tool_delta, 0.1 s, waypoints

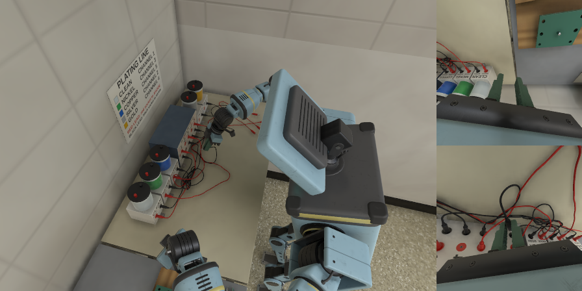R -53 1016 838, -41 91 -12, 26 -1 -97, 11. L -160 888 287, -35 90 25, -58 0 -82, 26. Base. Camera 1109, 1 77 64, 100 -1 0

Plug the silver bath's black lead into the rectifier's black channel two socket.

R481486526522500548490 L500500500500500500500 B500500500
